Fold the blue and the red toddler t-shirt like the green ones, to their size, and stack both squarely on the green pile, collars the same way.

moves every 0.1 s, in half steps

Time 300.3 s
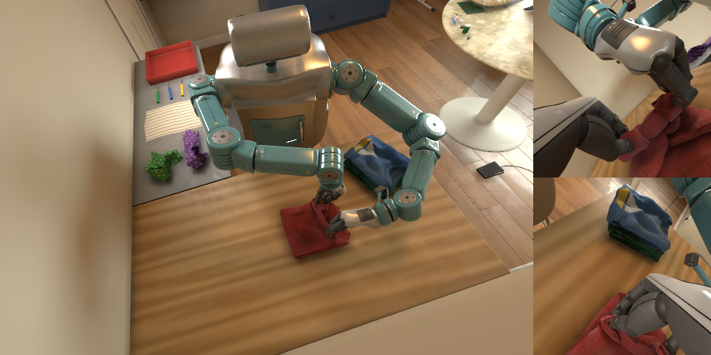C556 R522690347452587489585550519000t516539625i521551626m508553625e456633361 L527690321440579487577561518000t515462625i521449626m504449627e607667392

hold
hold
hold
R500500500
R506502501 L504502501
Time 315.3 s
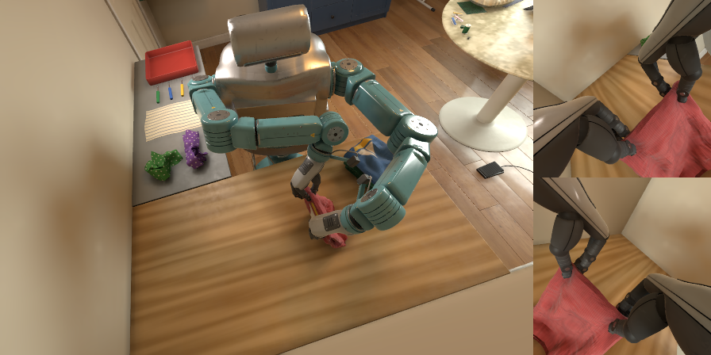C556 R512670342513599490411507454004t515533625i521551626m505552626e457617365 L519669314505599516599493512002t516467625i522450626m503450626e580637363

R507448489497482505500e504452517 L532448497497482503500
R507446487497478505500e498456518 L532448496499478506500
R506448485497478505500e499466514 L530448495499478506500
R506454483499478506500e498478510 L526454494499478506500
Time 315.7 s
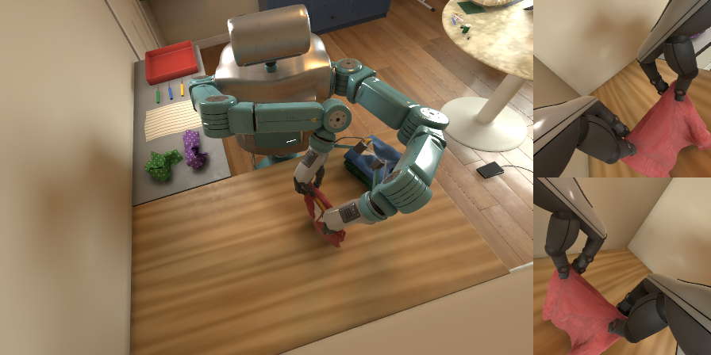C556 R513658339510599490419503442004t515533625i521551626m505552626e457609368 L525658313499599515596497526002t515467625i522450626m503449626e586633366

R505460481497476505500e496476509 L518458492497478505500
R502466482495476505500e490480506 L510466492497476505500
R498474483495476505500 L506474491495476505500
R493476480495478505500 L504476491495478505500
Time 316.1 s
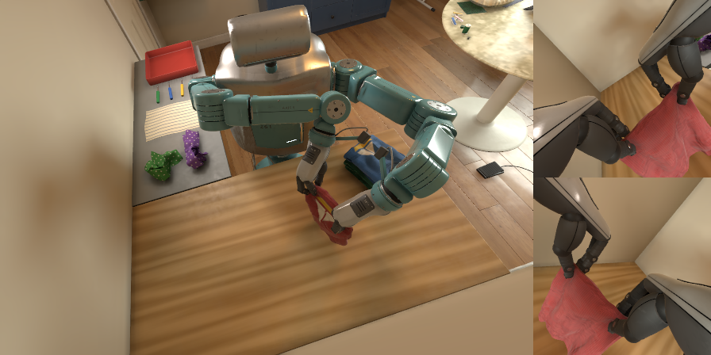C556 R513651335508599489430498429003t516533625i521551626m505551626e455605369 L528651311493599511591502542002t515467625i522450626m503449626e590630369

R489478479495478505500 L504478491495478505500
R485480478495476505500 L502480492495476505500t506456477
R483482475495476503500 L502482492495476505500
R481482475495478503500 L501484494495478505500
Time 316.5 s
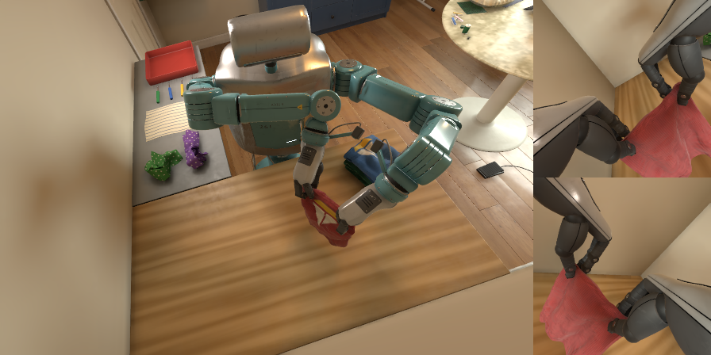C556 R510647330507599486443493418003t516533625i521551626m505551626e449602369 L528646309488599506582507557002t515467625i522450626m503449626e593629371

R480484474495478505500 L503484495495478505500
R479486476495476505500 L503486495497476505500
R481486477495476505500 L501486496497476505500
R485486478497476505500 L500486498495478505500
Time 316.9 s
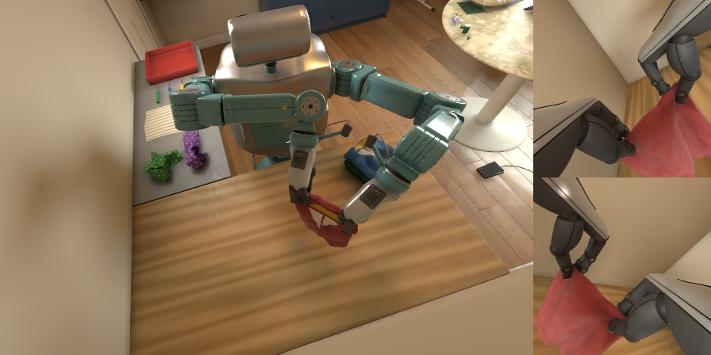C556 R506643325506598484458488410003t517533625i521551626m505551626e441601367 L529643308484599500571511570002t515467625i522450626m503449626e597628374

R487486478495478503500 L500486500493478502500
R489486479494478501500 L500486502493476502500
R487488478494476501500 L498486501495476503500e509482513
R489488479495476503500 L498488501495476503500
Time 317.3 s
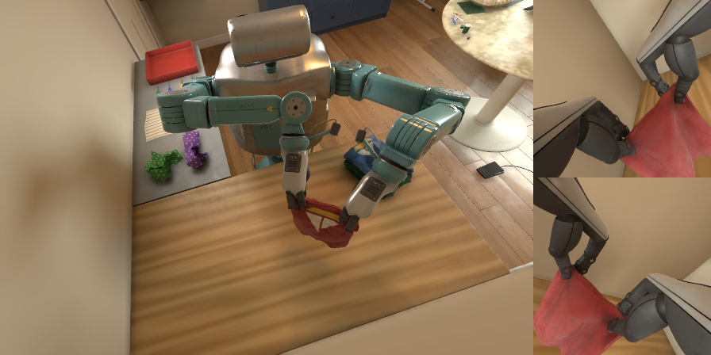C556 R504640320507598481474483405003t517533625i521551626m505550626e434601366 L528640308482598493557516580002t514467625i522450625m503449627e599626377

R489488479495478503500 L498488501494476501500
R489488479494478501500 L498490501494478501500
R489488479494476501500 L496488501494478501500
R491488479494476501500 L496488501495476503500
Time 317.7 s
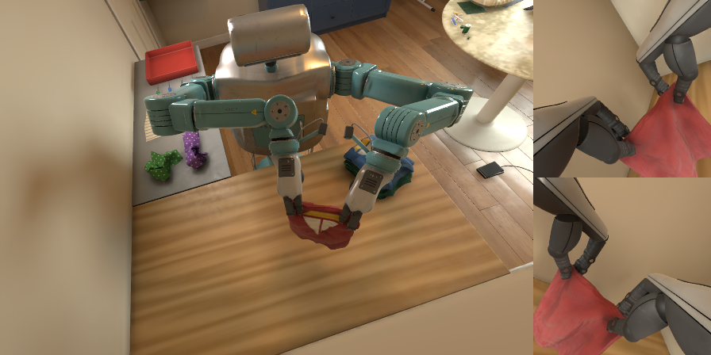C556 R501638316509597479491479403003t518533625i521551626m505550626e427602366 L528638308483598486543520588002t514467625i522450625m503449627e600623378

R491490479494476501500 L496488501495476503500
R491490479494476501500 L496490501494476501500
R491492479494476501500 L495492503494478501500
R493492480496478501500 L495492503494478501500
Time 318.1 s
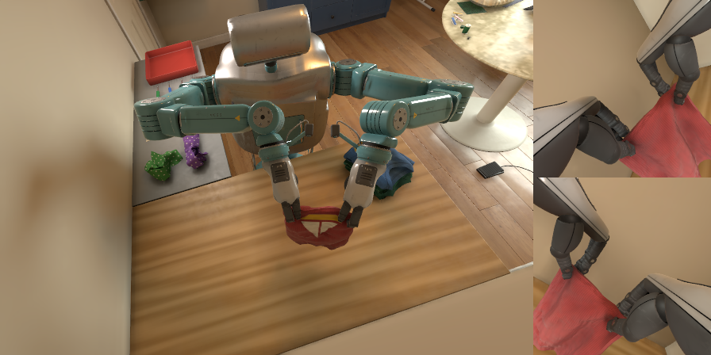C556 R499636311512596476508475404002t518533625i521551626m505549626e420604365 L527636308485597479527525593002t514467625i522450626m503449627e599621378

R494494484496482501500 L497494503496482501500
R497496489496488501500 L498496501498486501500
R497498495
hold
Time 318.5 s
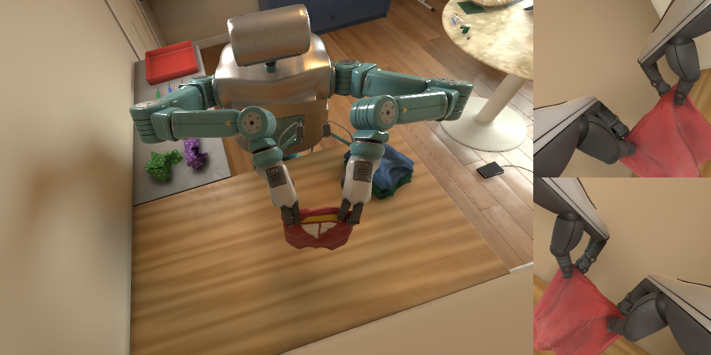C556 R498635309514596475518473405002t519533625i521552626m505549626e417606365 L526635308486596475517527595002t514466625i522450626m503449627e598620377

R500500500
hold
hold
hold
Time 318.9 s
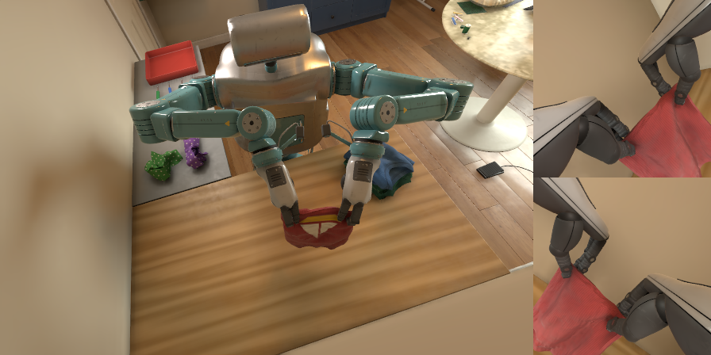C556 R498635309514596475518473405002t519533625i521552626m505549626e417606365 L526635308486596475517527595002t514466625i522450626m503449627e598620377

hold
hold
hold
B498500504
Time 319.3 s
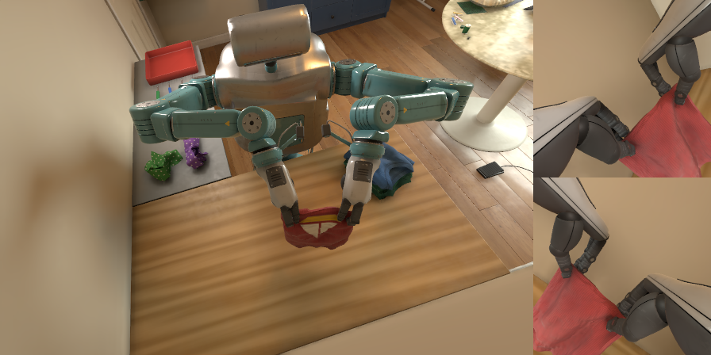C556 R498635309514596475517473405002t519533625i521552626m505549626e417606365 L526635308486596475517527595002t514466625i522450626m503449627e598620377

B493501514
B487502527
B481503539
B476504550
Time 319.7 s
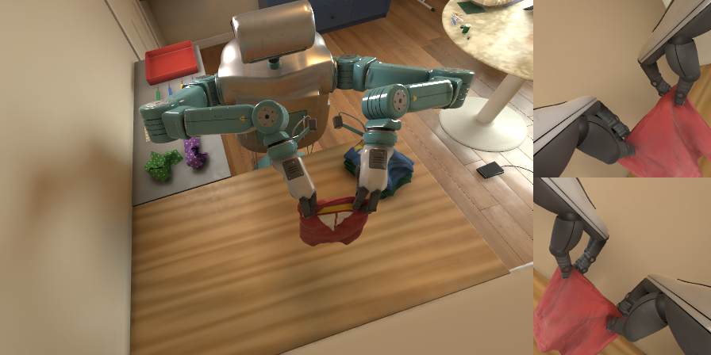C556 R511635315516596476525473407002t519533625i521552626m505549625e425606365 L539635317488596475510527596002t514466625i522450626m503449627e605620391

B471504559
B468504566
B466504571
B464505574
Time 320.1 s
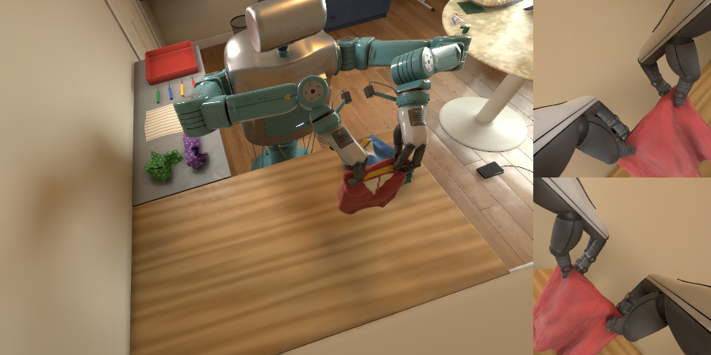C556 R541635336520596480543473414002t520533625i521552626m505549625e447606368 L568635343493596472491527596002t513466625i522450626m503449627e618620429

Lm503516490 B464505574
B465504573
B467504569
B470504563
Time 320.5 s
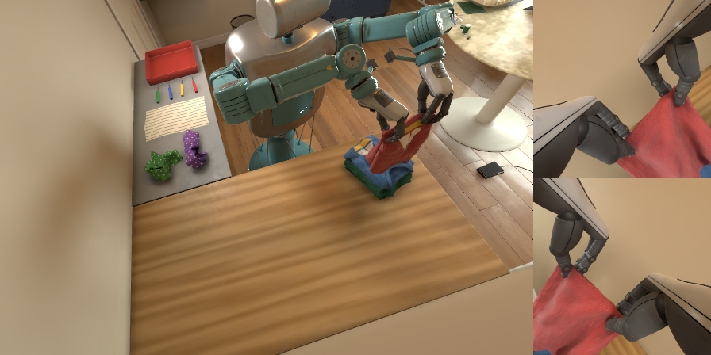C556 R569635367524596485561473425002t520533625i521552626m505548625e471606377 L594635380500596472470527591002t513466625i522450625m503449627e623620475

B474503554
B478503545
B484503534
B490502521
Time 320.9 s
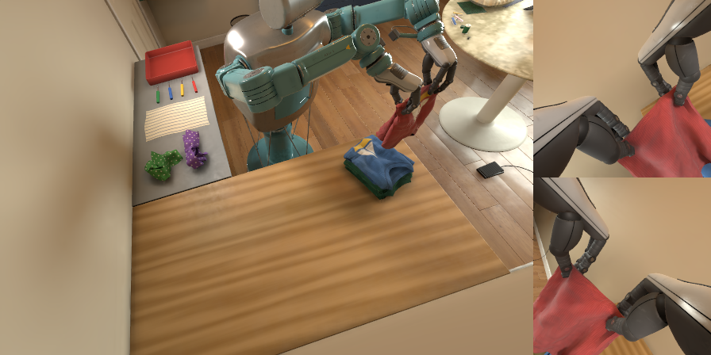C556 R582635387526596488570473434002t520533625i521552626m505548625e484606385 L605634404503596472458527587002t513466625i522450625m503448627e621620504

B496501509
hold
hold
hold
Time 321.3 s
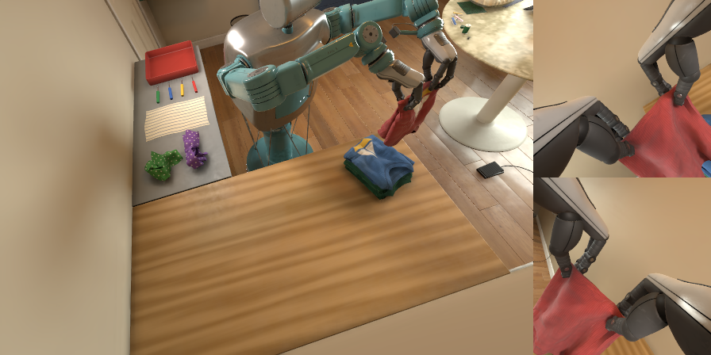C556 R584635391526596489572473436002t520533625i521552626m505548625e486606386 L607635408504596472455527585002t513466625i522450625m503448627e621620507

hold
hold
hold
R499500489499500498500 L499500489499500498500
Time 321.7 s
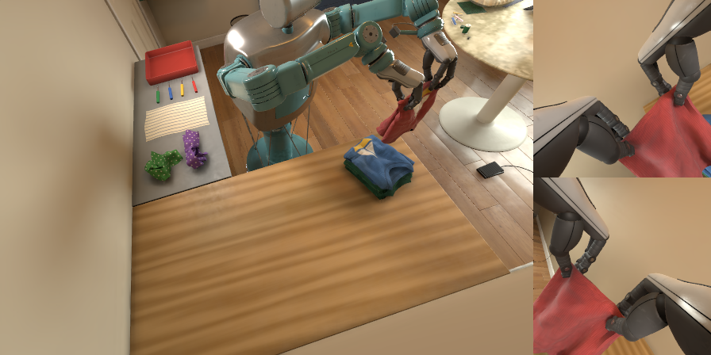C556 R584635391526596489572473436002t521533625i521552626m505548625e486606386 L607635408504596472455527585002t513466625i522450625m503448627e621620507

R497500479495500497500 L497500479495500497500
R494500466493500494500 L496502468493500494500
R494500459491500494500 L495500462491500494500
R492500457491500494500 L492500457489500493500
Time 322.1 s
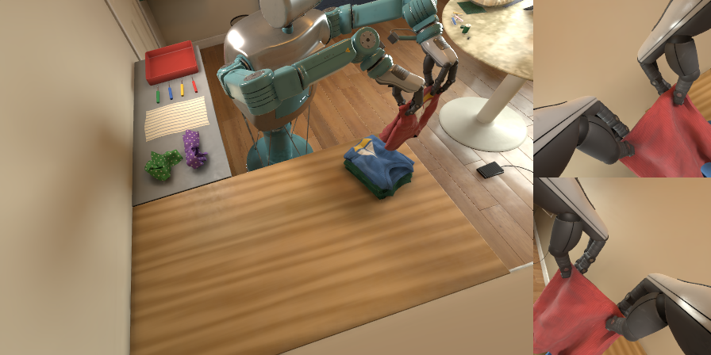C556 R584635385530594484571467437001t521533625i521552626m505548625e483607384 L606635402508594468457532584002t513466625i522450625m503448627e620620502

R493500455490500491500 L493500455490500491500
R495500455490502491500 L495500455490500491500
R495500455490502491500 L495500455490500491500
R493500455491500494500 L494500457490500491500
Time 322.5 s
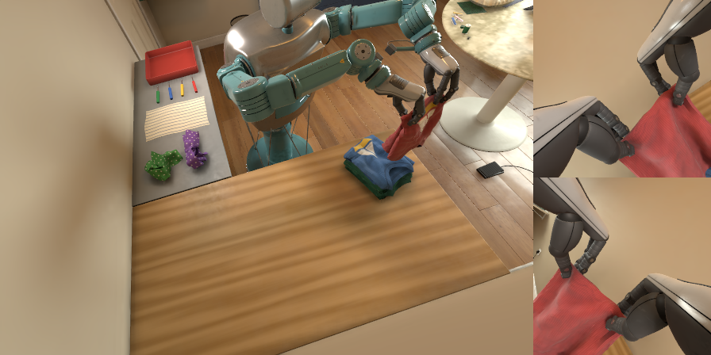C556 R582634375535591477568459440001t521534625i521552626m505548625e478610381 L605634392513591461459541582002t513466625i522450626m503448627e618621495

R492502457491500494500e478508488 L494500457490502491500i495528484
R493500455490500491500e478506488 L494500457489502493500
R495498455490500491500 L494500457489500493500
R493500455490500491500 L495500455490500491500
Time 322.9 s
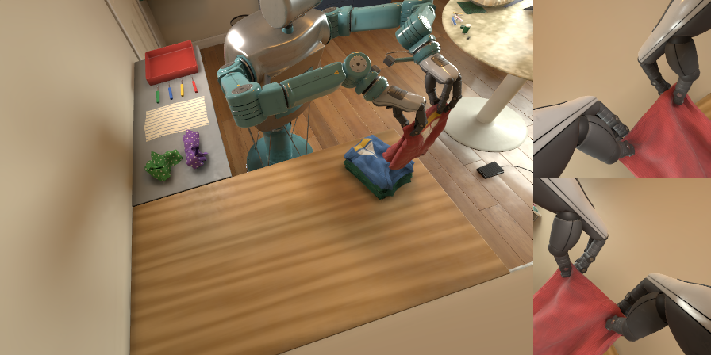C556 R581634366539587471566451443001t521534625i521552626m505548625e474612378 L603634383517587454462549579002t513466625i522450626m503448627e616623489

R494500457492502492500 L494502457490500491500
R496500466493502494500i496469483 L496502466491500494500e489498479
R496500476495500497500 L497500479495500497500e493498488
R497500489 L499498489
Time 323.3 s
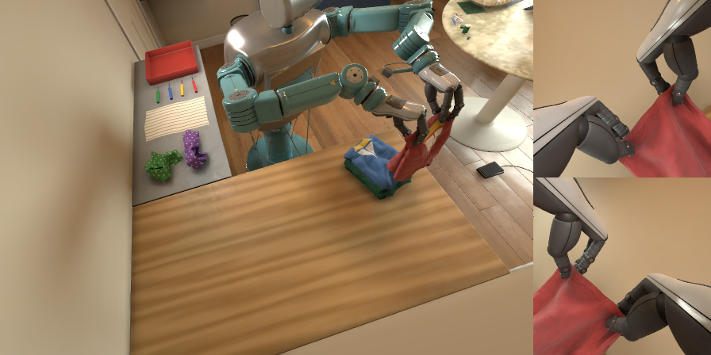C556 R580634358543584466564446445001t521534625i522552626m505548625e471614377 L602634375521584450464554576002t513466625i522450626m503448627e613623484

R499500496498500500500 L499500496498500500500
hold
hold
hold
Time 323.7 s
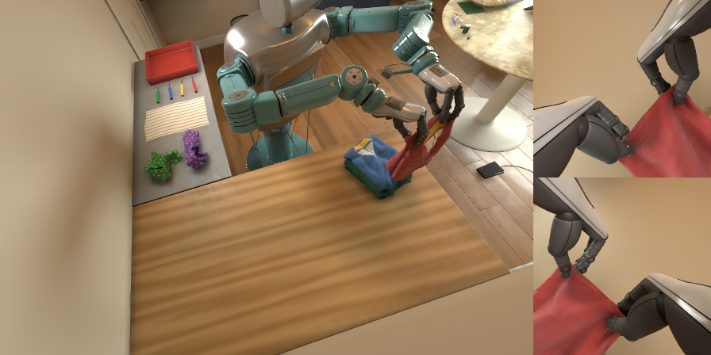C556 R580634358543584466564445446001t521534625i522552626m505548625e471615376 L602634375521583449464555575002t513466625i522450626m503448627e613624484

hold
hold
hold
hold
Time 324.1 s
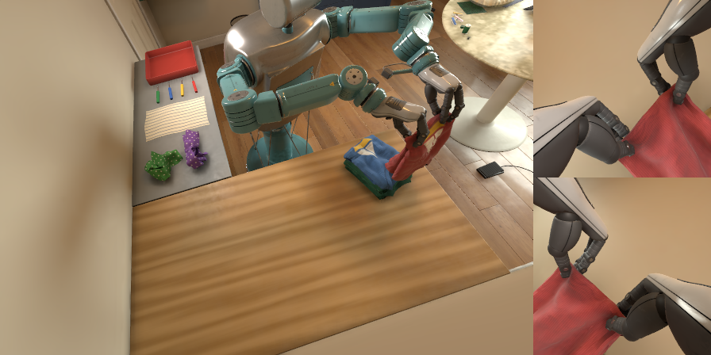C556 R580634358543584466564445446001t521534625i522552626m505548625e471615376 L602634375521583449464555575002t513466625i522450626m503448627e613624484

hold
hold
hold
hold
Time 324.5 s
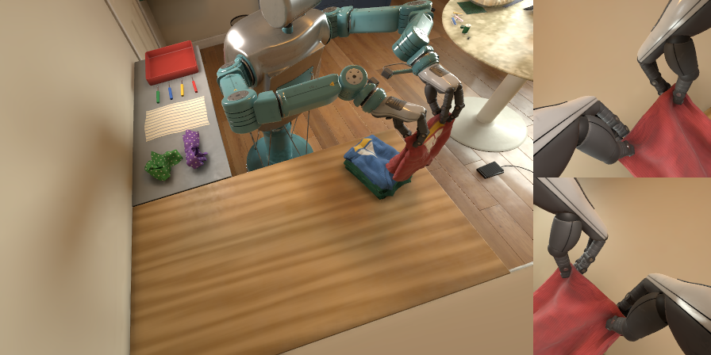C556 R580634358543584466564445446001t521534625i522552626m505548625e471615376 L602634375521583449464555575002t513466625i522450626m503448627e613624484

R504506493497500497500 L506504493497500497500
R510512486495500495500 L510512486495500495500
R514520479492500492500 L514520479491500494500
R516524475490500491500 L516524475490500491500
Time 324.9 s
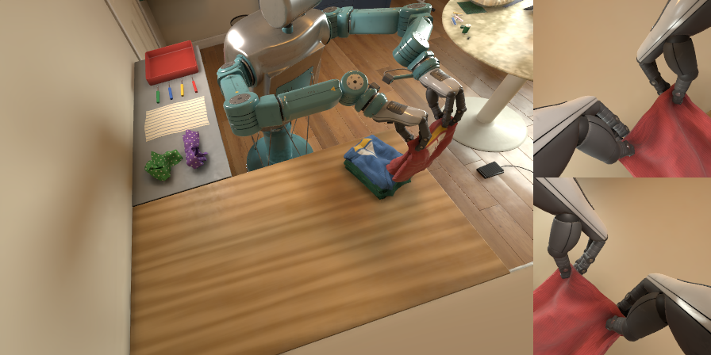C556 R582636355546581463562441448001t521534625i522552626m505548625e471617376 L604637372524581446466559573002t513466625i522450626m503448627e613626482

R514528477488500491500 L516528477488500491500
R513530481488500491500 L513530482488500491500
R507532487488500491500 L507532489488500491500
R503534495490500491500e499530494 L503534495490500491500
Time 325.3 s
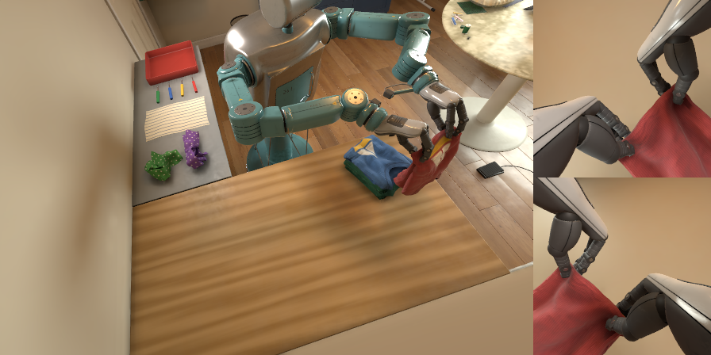C556 R584643351550574456558433453001t521534625i522552626m505548625e473624374 L607643368529574440470567568002t513466625i522450626m503448627e613633481

R500540500491500494500e497526495 L500540500491500494500
R498544501493500494500 L500544502493500496500
R498544501495500495500 L500542502495500497500t507457478
R498540501495500497500 L498540501495500495500e503526505
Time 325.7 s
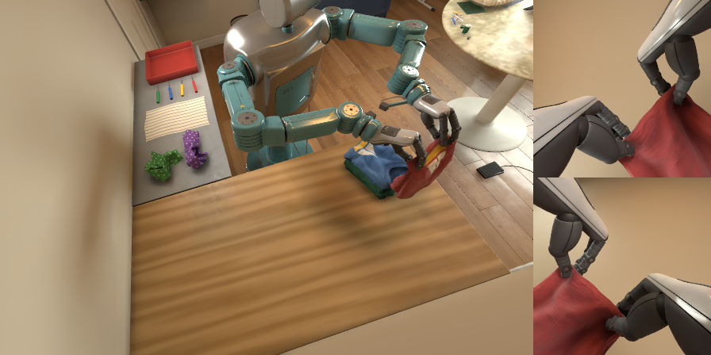C556 R584651351554570453555429457001t521534625i522552626m505548625e472631373 L607651368531570436473571565002t513466625i522450626m503448627e614640482

R497528503495500497500 L497528505495500497500
R494516509497500497500 L494516509495500497500
R486508517497502497500 L487508518
R477504525 L479506526499500498500
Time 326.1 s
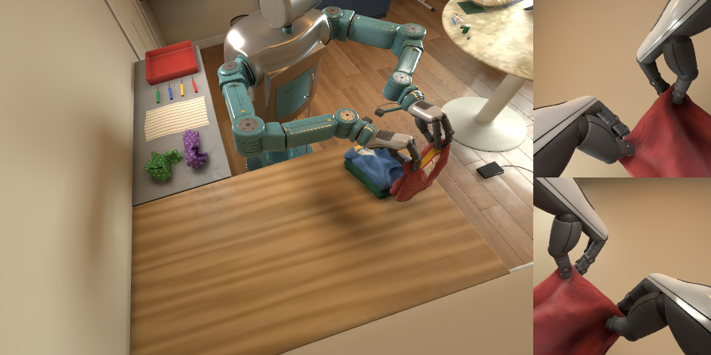C556 R583655353555567450553426459001t521534625i522552626m505548625e471635373 L605655370533567434474574562002t513466625i522450626m503448627e615644484

R473504533499500498500e483500496 L475504533497500497500
R473504535497500497500e483500496 L472504536
R473506533e484504496 L473506535498500500500
R476508531498500500500e486506497 L476508531498500500500
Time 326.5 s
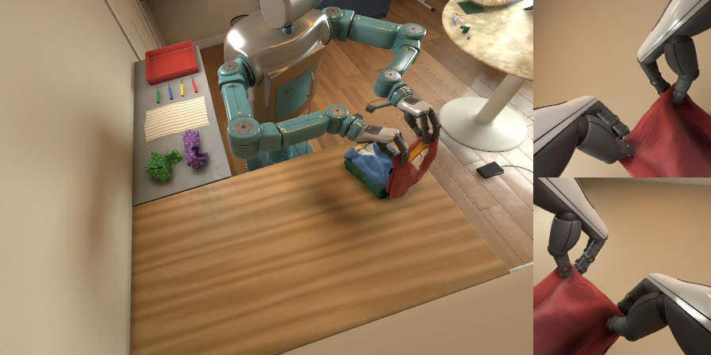C556 R577656360556565449552425460001t521534625i522553626m505548625e468636372 L600656377534566433475575561002t513466625i522450626m503448627e616646487

R476510529e484506496 L476510529499500498500
R477512527499500498500e490508500 L477512527499500498500
R477514527 L477514527
R477516527498500500500 L479516528498500500500
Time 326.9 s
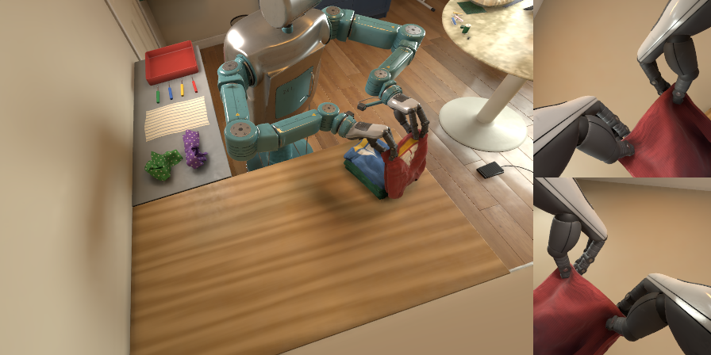C556 R573659366557564448551423461001t521534625i522553626m505548625e465637372 L595659383535564432476576560002t513466625i522450626m503448627e617648490

R479518526498500500500 L479518526
R479516526 L479518526499500498500e502510507
R479518526 L479518526
R479520526498500500500 L481518526
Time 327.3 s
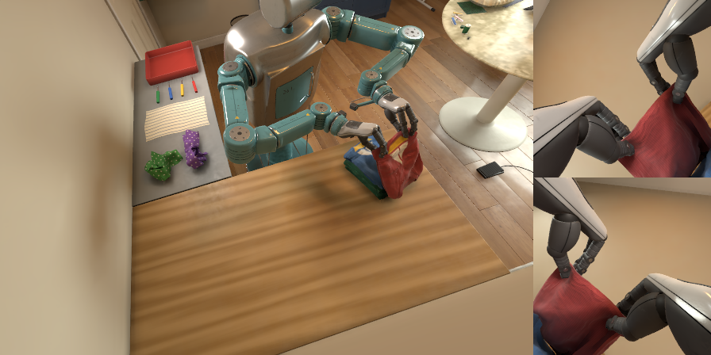C556 R568662372557564448551423462001t521534625i522553626m505548625e464641371 L591662389535563431477577559002t513466625i522450626m503448627e617651491

R482522524e498510500 L482522524498500500500
R482522524 L482522524
R482522522 L482524522
R482524522 L482524522
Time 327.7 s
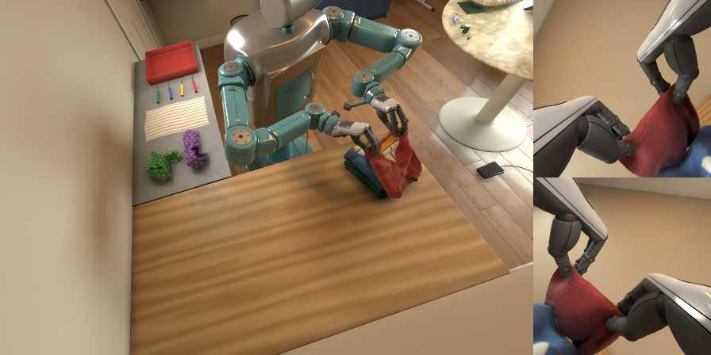C556 R564667377557563447551423462001t521534625i522553626m505548625e463643371 L587667394535563431477578559002t513466625i522450626m503448627e617655493

R482524522 L482526522e499512504
R483524520 L483524520
R488520516 L487520518
R491516510 L491514512
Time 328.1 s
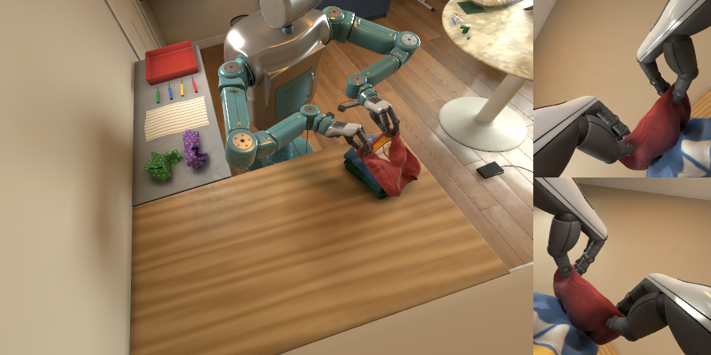C556 R561672381557563448551423462001t521534625i522553626m505548625e463647372 L583672398535563431477578559002t513466625i522450626m503448627e617658494

L497508505
R498502501
hold
hold
R500500500
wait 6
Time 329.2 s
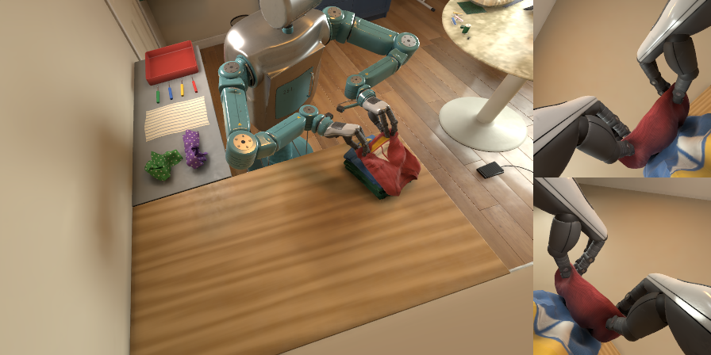C556 R560673382557563448551423462001t521534625i522553626m505548625e463648372 L583673399535563431477578559002t513466625i522450626m503448627e617659494

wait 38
R497504503 L500502502
R497508505 L497508505
R496512509e504504501 L495512511
R493514511e507504504 L493516513
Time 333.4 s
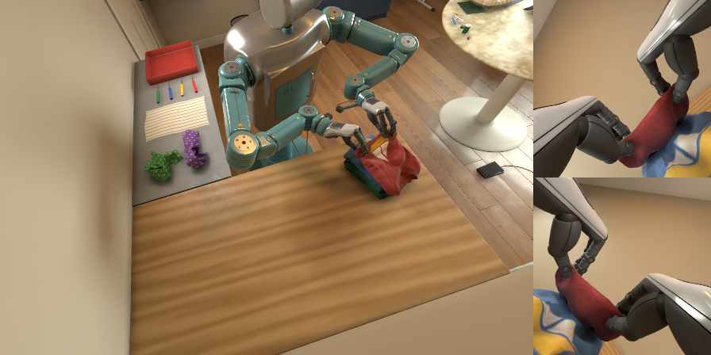C556 R560675383557563448551423462001t521534625i522553626m505548625e463649372 L582674400535563431477578559002t513466625i522450626m503448627e617659495

R491516512 L493516513
R491516512 L493516513
R493516513 L493516513
R492516515 L492516515
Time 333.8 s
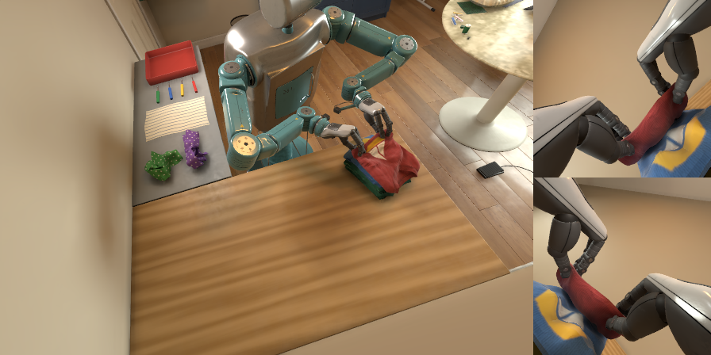C556 R558678385557563448551423462001t521534625i522553626m505548625e464651372 L581678403535563431477578559002t513465625i522450626m503448627e616662496

R490516514 L490516514
R491514512 L491516512
R494512509 L494512509
R494508507 L496508507
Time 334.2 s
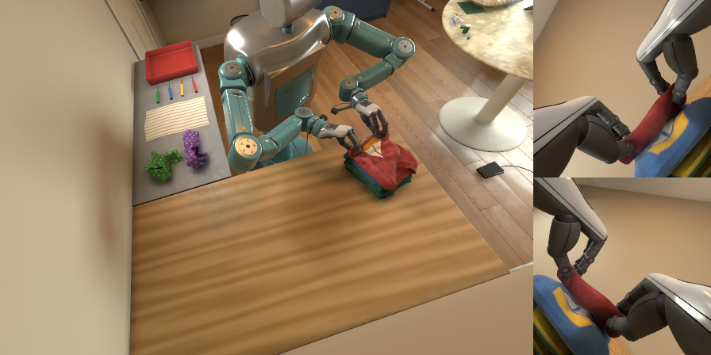C556 R556681388557563448551423462001t521534625i522553626m505548625e464654373 L579681405535563431477578559002t513465625i522450626m503448627e616664497

R497504503
hold
hold
hold
R500500500
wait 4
R498502501 L498502501
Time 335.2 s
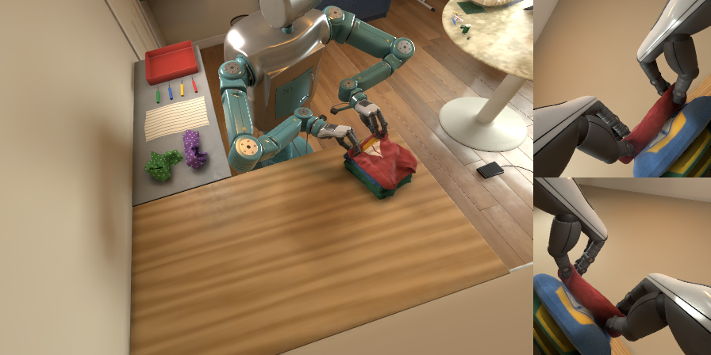C556 R556681389557563448551423462001t521534625i522553626m505548625e464654373 L579682406535563431477578559002t513465625i522450626m503448627e616665497

R497504503 L497502503
R497504503 L497504503
R497502503 L497504503
hold
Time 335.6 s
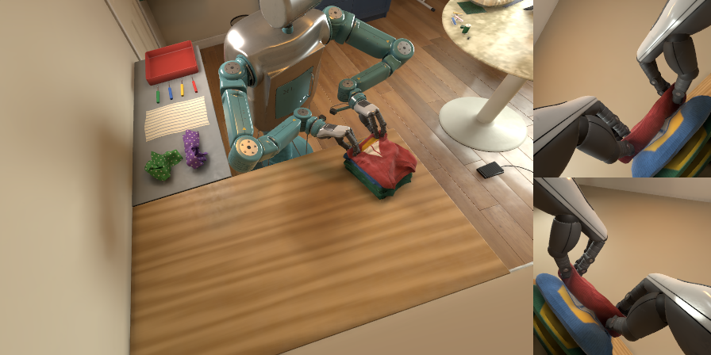C556 R556682389557563448551423462001t521534625i522553626m505548625e464655373 L578682406535563431477578559002t513465625i522450626m503448627e615666497

L500500502
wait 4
Rt500539480i496470484m500489492 Lt507459480i496527485m502516491
Rt498527489i498484492m499498496 L500498502t505473488i497515492m502507494e503492497
R500498502t495505497i499504499m499512500 Lt503495498i499495499m500492499
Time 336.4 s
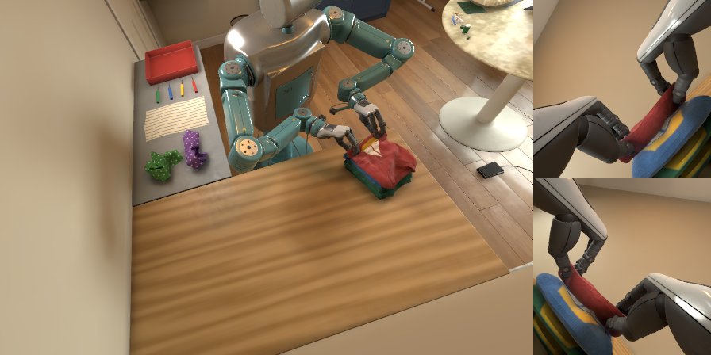C556 R556682389557563448551423462002t521535625i522553627m504550625e464655373 L578682406535563431477578559002t514465625i523450626m505447627e616665497

R500496502t494492500i499515500m500514500 L500498500t501508499i500484500m499486499
Rt494489500i499514498m501516500 L500496500t501511500i497482500m499487499
R500498500t496488501i499512498m500511500 Lt501512500i497485499m500489499
R500498500t499495500i500504499m500505500e502492499 L500496500t500505500i498495499m500496499
